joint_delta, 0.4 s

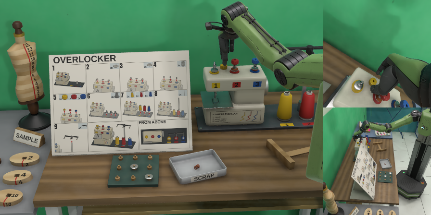R joints 56 34 54 -82 30, 645 -538 235, 0 0 -100, 59 -81 0, 21, tips 15 21 124, 15 73 125, 6 43 74, -10 40 66. Torso joints 770. Base. Camera -72 757 856, 54 -69 -48, -80 -60 -3

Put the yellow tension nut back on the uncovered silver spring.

R496500498506501500t500499500i499500500m500500499r500500500 B500500500
